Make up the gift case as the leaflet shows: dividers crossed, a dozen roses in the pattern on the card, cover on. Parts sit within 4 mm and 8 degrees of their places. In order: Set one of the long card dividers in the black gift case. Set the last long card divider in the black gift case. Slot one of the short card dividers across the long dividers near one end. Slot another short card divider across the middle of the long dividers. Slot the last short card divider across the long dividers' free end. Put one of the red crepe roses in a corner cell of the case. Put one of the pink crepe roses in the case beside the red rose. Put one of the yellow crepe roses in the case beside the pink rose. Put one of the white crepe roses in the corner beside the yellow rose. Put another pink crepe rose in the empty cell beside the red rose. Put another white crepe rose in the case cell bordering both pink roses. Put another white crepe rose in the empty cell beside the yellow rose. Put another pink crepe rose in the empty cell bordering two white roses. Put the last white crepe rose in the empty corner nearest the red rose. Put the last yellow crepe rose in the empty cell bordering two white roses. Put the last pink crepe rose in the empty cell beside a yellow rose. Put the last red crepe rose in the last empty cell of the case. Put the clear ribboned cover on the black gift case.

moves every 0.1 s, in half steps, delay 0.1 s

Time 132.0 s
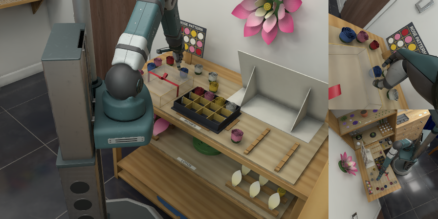C537 R524691605523597507506491599032t515514624i515579625m506543575e496576516

R430502575498466483500
R429502574498466483500
R428502576498466483500
R430504575498468483500
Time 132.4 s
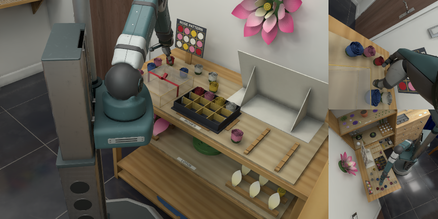C537 R511691621533594512480495598032t515514624i515579625m506543575e490583523

R435510571500470484500
R450516554501478487500
R469522528501488494500
R487520511501494498500
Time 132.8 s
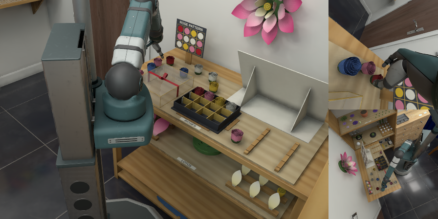C537 R500693634540590518461499592032t515514624i515579625m506543575e484593529

R496510502
hold
R498500499
R498500499500500500500
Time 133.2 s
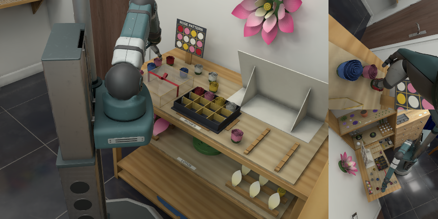C537 R497696637541589519458500591032t515514624i515579625m506543575e483596530

hold
hold
R499514502t499497500i500503500
R496530502502500501500
R496538502t500498500
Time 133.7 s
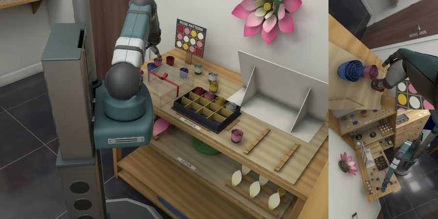C537 R497698637541589520458500591034t515513624i515580625m506543575e483597531

R500536500
R500522500
hold
hold
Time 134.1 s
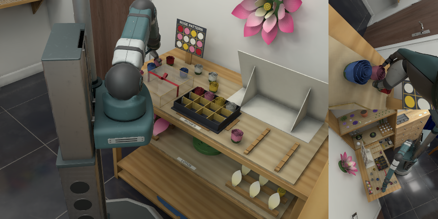C537 R497704637541589520458499591036t515512624i515582625m506543575e483602532

hold
Rt500506500i500495500
hold
Ri500495500
Rt500504500i500495500
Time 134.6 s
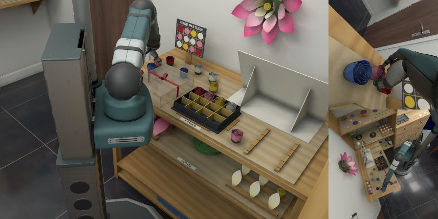C537 R496704637541589520458499591029t515516624i515578625m506543575e483602532

Rt500499500i501500500
Rt500503500i501497500m500500498
Rm500500497
Rt500504499m500500497
R501496498t500505499i500496500m500500497
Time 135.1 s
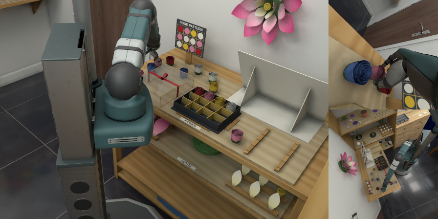C537 R496704637541589520458499591028t515517625i515576625m506543573e483602532

R501484498m500500497
R500466500
R500436500
R502414497
